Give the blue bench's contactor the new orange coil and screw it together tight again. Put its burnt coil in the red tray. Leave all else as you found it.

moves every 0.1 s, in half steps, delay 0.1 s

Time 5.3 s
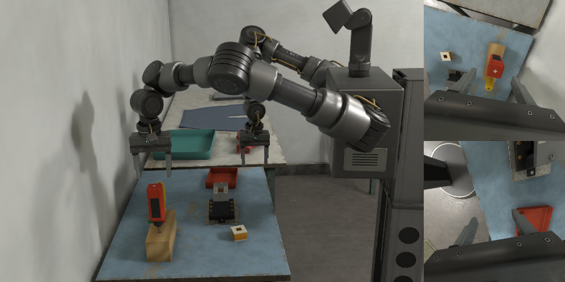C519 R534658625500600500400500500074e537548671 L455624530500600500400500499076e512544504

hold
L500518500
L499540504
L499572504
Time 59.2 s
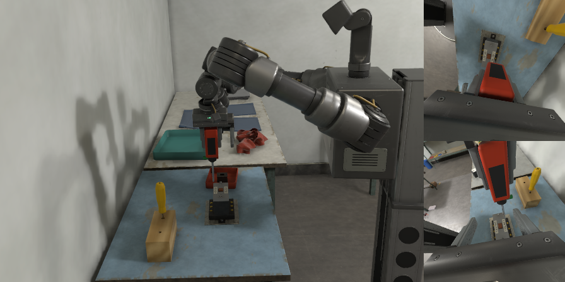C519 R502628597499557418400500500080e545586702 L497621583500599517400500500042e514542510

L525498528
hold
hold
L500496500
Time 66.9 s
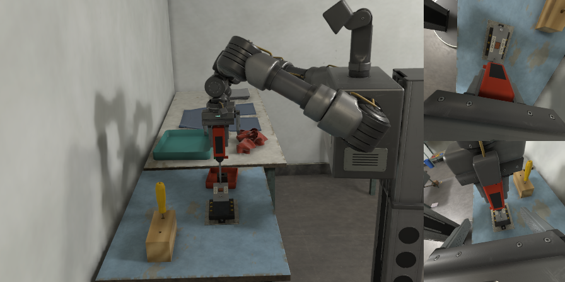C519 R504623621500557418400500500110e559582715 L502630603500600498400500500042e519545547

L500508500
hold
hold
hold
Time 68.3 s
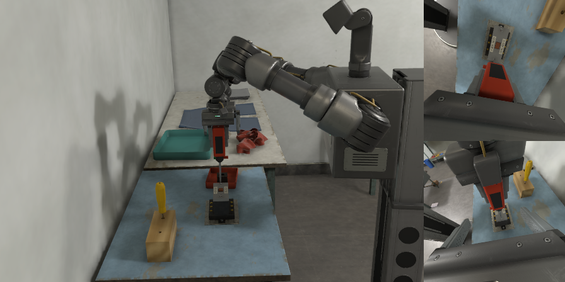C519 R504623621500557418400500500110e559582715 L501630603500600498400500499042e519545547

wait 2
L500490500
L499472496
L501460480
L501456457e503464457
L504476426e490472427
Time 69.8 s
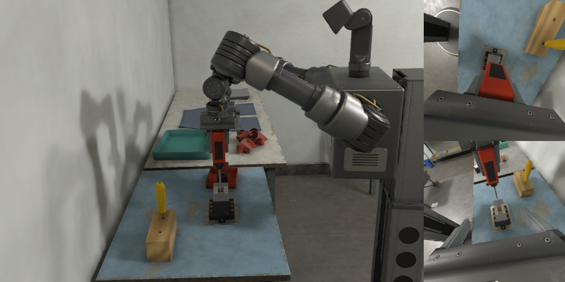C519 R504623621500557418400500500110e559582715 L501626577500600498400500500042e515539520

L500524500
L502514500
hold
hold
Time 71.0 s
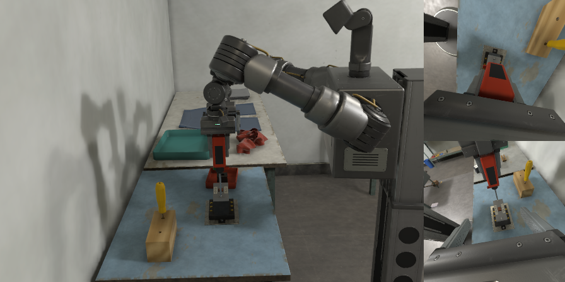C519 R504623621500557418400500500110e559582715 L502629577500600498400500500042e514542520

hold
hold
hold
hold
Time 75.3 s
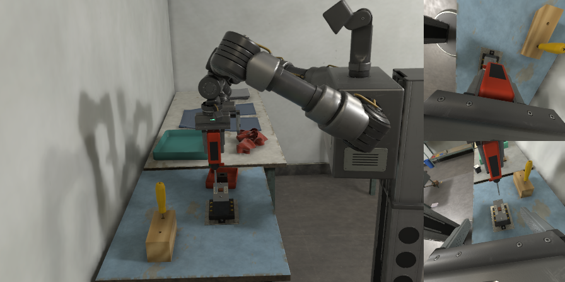C519 R504623621499557418400500500110e559582715 L496624571500600498400500500042e515539515

L418502418
L420502420
L422500419
L420500420
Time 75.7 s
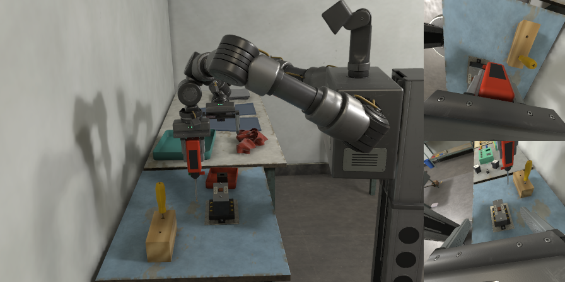C519 R504623621500557418400500500110e559582715 L480624556501600498400501500042e514540507

L420502420500498502500
L418502420e493510497
L423504421
L437512437
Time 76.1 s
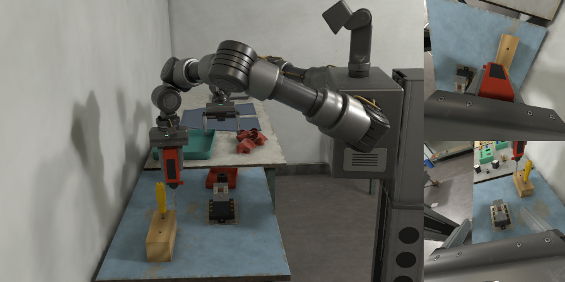C519 R504623621500557418400500500110e559582715 L464625540500600499400500499042e513543503

L456524454
L476530476498500500500
L491528491
L500518502
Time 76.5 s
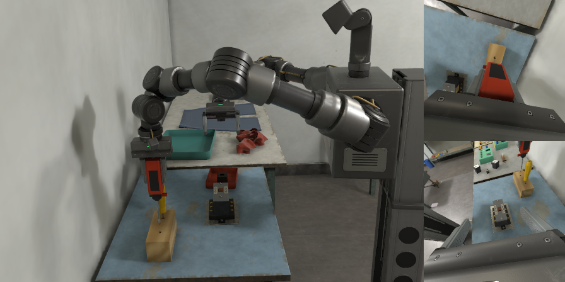C519 R504623621500557418400500500110e559582715 L455629530500600498400500499042e511548504

hold
hold
hold
hold
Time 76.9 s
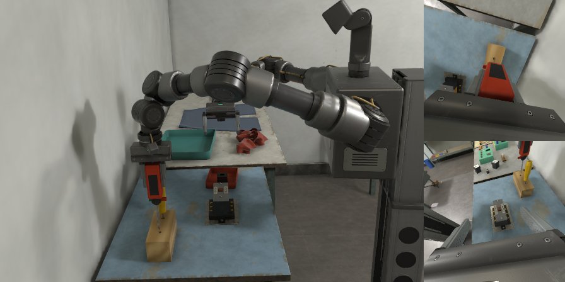C519 R504623621500557418400500500110e559582715 L454632530500600498400500499042e510549504

L502506500
L502514502
L502522502
L500526502
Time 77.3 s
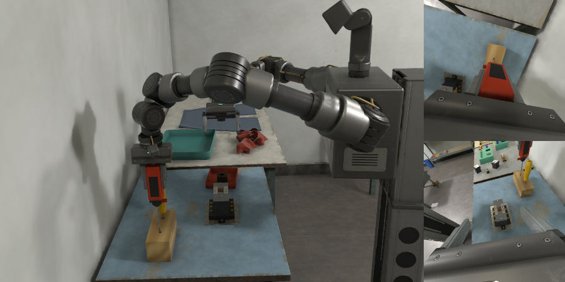C519 R504623621500557418400500500110e559582715 L455634530500600498400500499042e510550504

L500532500
L500534500
L502522500
hold
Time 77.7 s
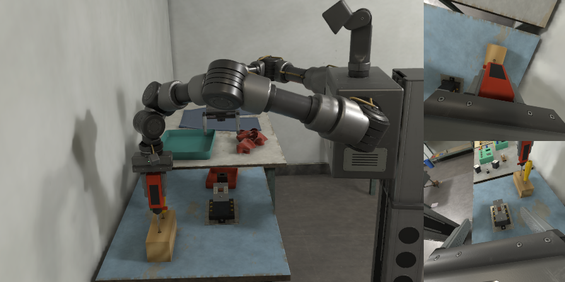C519 R504623621500557418400500500110e559582715 L454641530500600498400500499042e508554503

hold
hold
hold
L500512500
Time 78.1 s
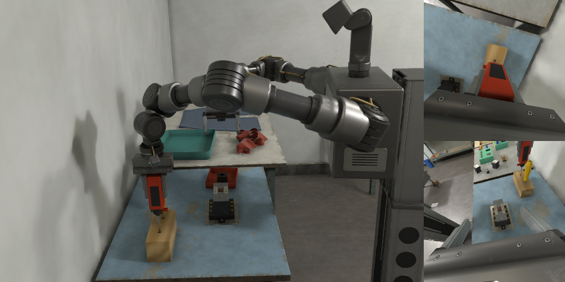C519 R504623621500557418400500500110e559582715 L455641530500600498400500499042e508554502

L500526500
L502536500
L502536500
L500530500e491532491
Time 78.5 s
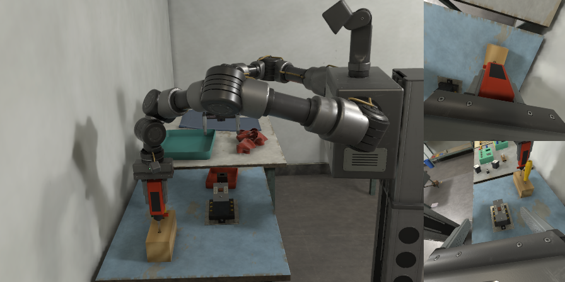C519 R504623621500557418400500500110e559582715 L455646530500600498400500499042e507557502

L500522500
L500510500
hold
hold
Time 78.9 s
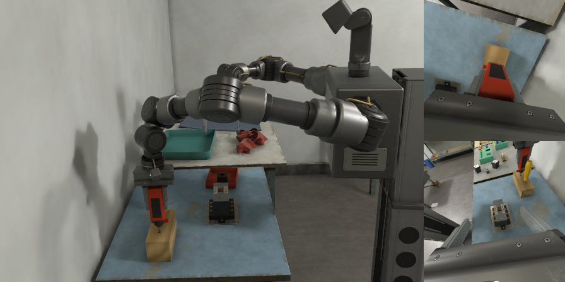C519 R504623621500557418400500500110e559582715 L455650530500600498400500499042e506562501

L502500500500500500530
hold
hold
hold
hold
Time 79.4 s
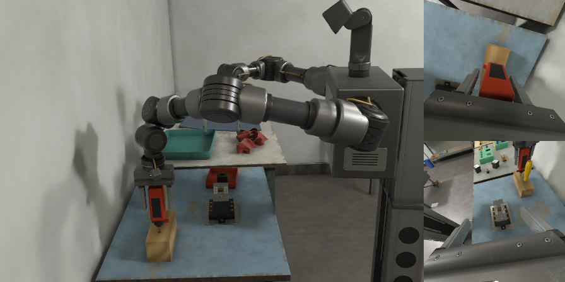C519 R504623621500557418400500500110e559582715 L455650530500600498400500499071e506562501

hold
L500494500
L500482500
L500460500
L500436502
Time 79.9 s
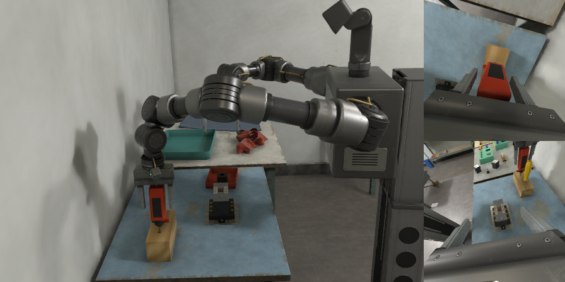C519 R504623621500557418400500500110e559582715 L455649530500600498400500499072e506561501

L502420502
L500410500
L510414498
L524422500
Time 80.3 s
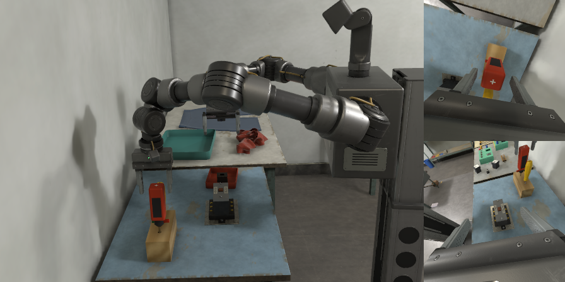C519 R504623621500557418400500500110e559582715 L455635530500600498400500499072e508553502

L542438499500502500538e530446475
L561456498e533450456
L562474498e532458456
L549486500e524470470
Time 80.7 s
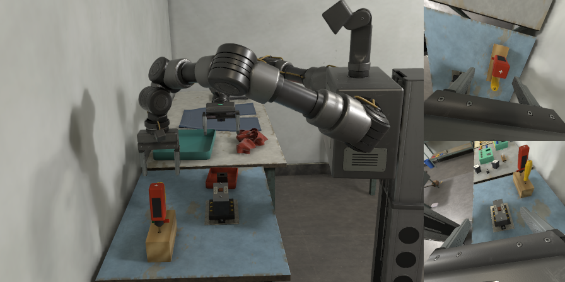C519 R504623621500557418400500500110e559582715 L462622530500600498400500500090e514543498

L526494500e514482486
L510498500
hold
hold
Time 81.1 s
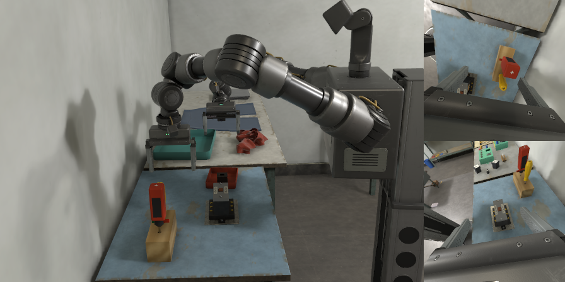C519 R504623621500557418400500500110e559582715 L468620530499600498400499500110e517539494

hold
hold
hold
hold
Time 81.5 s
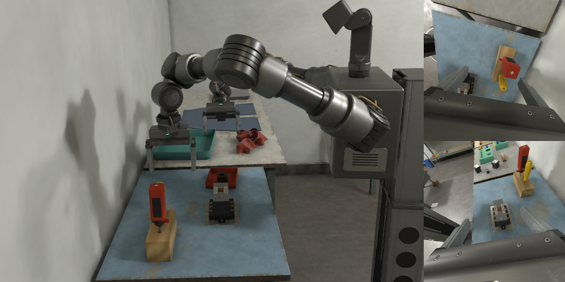C519 R504623621500557418400500500110e559582715 L468620530500600498400500500110e517539494

hold
hold
hold
hold
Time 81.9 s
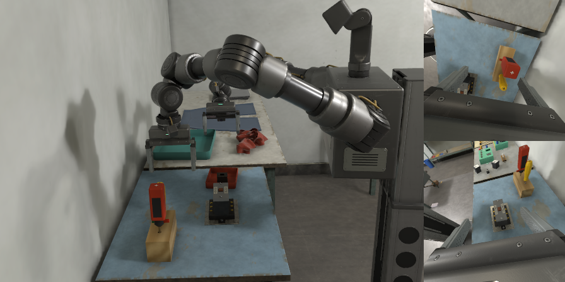C519 R504623621500557418400500500110e559582715 L468620530500600498400500500110e517539494

done
